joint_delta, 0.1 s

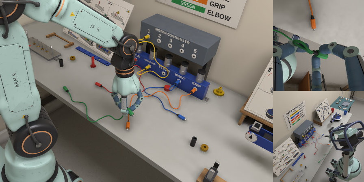R joints 18 -17 132 -7 50 77, 256 -123 114, 0 -17 -99, -1 -99 17, 21, tips 0 -30 139, 13 3 140, -12 1 138. Torso joints 118. Base. Camera -253 -500 729, 63 44 -64, 62 -78 8

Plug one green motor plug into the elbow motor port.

R500500500500500500485t500500500i488498493m510501495
